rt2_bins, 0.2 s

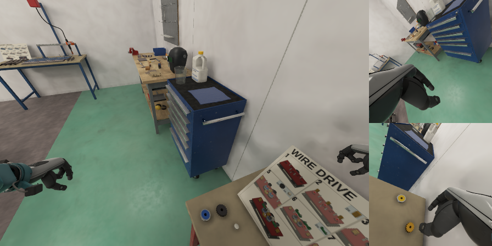R 363 -671 157, 0 0 -100, 99 -16 0, 24, tips 15 20 124, 15 74 125, 7 44 74. L 409 372 163, 0 -1 -100, -100 0 0, 9, tips 15 -29 125, 16 -64 126, 6 -43 74. Base. Camera 131 -9 600, 79 -9 -61, -11 -99 0

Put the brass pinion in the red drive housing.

0 130 121 96 128 127 121 191 128 128 128 128 128 128 128 128 128 128 128 128 128 128 128 230 128 128 128 128 128 128 128 128 128 128 128 128
